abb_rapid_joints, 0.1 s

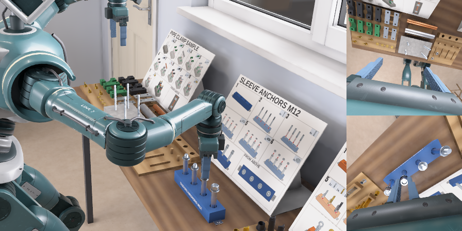R joints 74 67 -75 97 -96 91 52, 454 -381 871, -1 0 -100, 40 92 0, 18. L joints 116 55 -87 106 -69 108 -125, 401 253 1089, 0 0 -100, 0 -100 0, 110. Torso joints 336. Base. Camera -84 -1330 1547, 38 82 -42, 92 -40 4
T_ROB_R: MoveAbsJ [73.8,67.3,-75.1,96.8,-95.9,91.2,52.3], vmax, fine, tool0;
T_ROB_R: g_MoveTo 18.0;
T_ROB_L: MoveAbsJ [115.5,55.4,-87.0,106.2,-68.6,108.4,-125.2], vmax, fine, tool0;
T_ROB_L: g_MoveTo 110.0;
Set_torso [335.9];
Set_base [0.0,0.0,0.0];

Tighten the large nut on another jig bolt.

T_ROB_R: MoveAbsJ [73.2,67.4,-74.7,96.7,-95.9,90.8,82.6], vmax, fine, tool0;
T_ROB_R: g_MoveTo 0.0;
T_ROB_L: MoveAbsJ [115.4,55.4,-87.1,106.3,-68.7,108.3,-125.2], vmax, fine, tool0;
Set_torso [337.0];
Set_base [-0.1,-0.2,0.0];
